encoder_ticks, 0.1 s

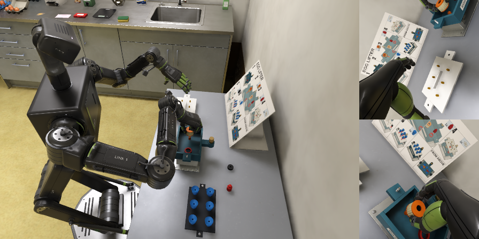R joints 75 21 -78 105 42 -90 75, 502 -8 118, 0 0 -100, 100 6 0, 27, tips 16 24 124, 24 66 125, 7 65 125, -10 43 56, -22 42 51. L joints 25 42 -2 118 56 -88 -24, 479 292 145, 26 16 -95, -70 71 -7, 96, tips 15 29 113, 21 -123 113, 4 -123 115, -13 -124 111, -29 -118 91. Torso joints 447. Base. Camera 329 -750 938, 11 70 -70, 99 -15 1
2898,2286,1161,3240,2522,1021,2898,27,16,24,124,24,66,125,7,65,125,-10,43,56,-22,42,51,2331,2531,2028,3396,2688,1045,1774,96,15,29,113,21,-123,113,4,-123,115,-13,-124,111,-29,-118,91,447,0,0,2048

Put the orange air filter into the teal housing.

2898,2286,1161,3240,2523,1021,2898,12,19,46,118,22,54,122,6,57,122,-10,43,56,-22,42,51,2351,2489,1987,3363,2617,1039,1863,96,16,29,113,21,-123,113,4,-124,114,-13,-123,110,-29,-120,89,447,0,0,2048
